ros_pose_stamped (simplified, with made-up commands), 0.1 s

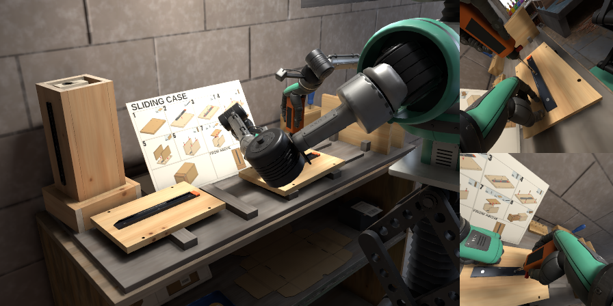R 436 -6 1029, 7 -1 -100, 88 -46 6, 36, tips 10 19 124, 21 69 125, 4 71 126, -13 73 121, -28 66 109. L 460 90 893, 1 -5 -100, 6 100 -5, 9, tips 15 -29 125, 15 -64 125, 6 -44 74, -10 -40 66, -21 -39 60. Base. Camera -309 1041 1454, 64 -67 -38, -73 -68 -3
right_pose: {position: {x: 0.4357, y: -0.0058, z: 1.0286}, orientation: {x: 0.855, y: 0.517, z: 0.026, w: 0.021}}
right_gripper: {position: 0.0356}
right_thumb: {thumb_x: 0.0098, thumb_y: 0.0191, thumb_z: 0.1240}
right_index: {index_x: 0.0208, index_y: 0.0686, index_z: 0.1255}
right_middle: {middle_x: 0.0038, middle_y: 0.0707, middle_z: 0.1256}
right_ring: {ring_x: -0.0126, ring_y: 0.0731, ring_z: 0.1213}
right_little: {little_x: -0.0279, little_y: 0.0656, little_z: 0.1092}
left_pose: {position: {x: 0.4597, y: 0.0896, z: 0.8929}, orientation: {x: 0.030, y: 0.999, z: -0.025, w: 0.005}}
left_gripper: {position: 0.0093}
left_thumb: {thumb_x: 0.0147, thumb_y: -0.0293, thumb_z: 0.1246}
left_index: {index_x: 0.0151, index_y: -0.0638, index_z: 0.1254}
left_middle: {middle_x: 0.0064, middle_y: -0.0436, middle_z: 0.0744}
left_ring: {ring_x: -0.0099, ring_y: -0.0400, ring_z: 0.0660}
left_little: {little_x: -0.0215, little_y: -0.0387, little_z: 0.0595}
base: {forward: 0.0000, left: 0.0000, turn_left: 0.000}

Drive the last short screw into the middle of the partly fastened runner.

right_pose: {position: {x: 0.4376, y: -0.0064, z: 1.0149}, orientation: {x: 0.855, y: 0.517, z: 0.026, w: 0.021}}
right_gripper: {position: 0.0205}
right_thumb: {thumb_x: 0.0188, thumb_y: 0.0622, thumb_z: 0.1081}
right_index: {index_x: 0.0200, index_y: 0.0467, index_z: 0.1185}
right_middle: {middle_x: 0.0042, middle_y: 0.0568, middle_z: 0.1215}
right_ring: {ring_x: -0.0123, ring_y: 0.0672, ring_z: 0.1200}
right_little: {little_x: -0.0278, little_y: 0.0664, little_z: 0.1092}
left_pose: {position: {x: 0.4599, y: 0.0899, z: 0.8834}, orientation: {x: 0.030, y: 0.999, z: -0.027, w: 0.001}}
left_gripper: {position: 0.0112}
left_thumb: {thumb_x: 0.0149, thumb_y: -0.0274, thumb_z: 0.1250}
left_index: {index_x: 0.0145, index_y: -0.0644, index_z: 0.1248}
left_middle: {middle_x: 0.0063, middle_y: -0.0434, middle_z: 0.0736}
left_little: {little_x: -0.0212, little_y: -0.0386, little_z: 0.0594}
base: {forward: -0.0001, left: 0.0000, turn_left: 0.000}
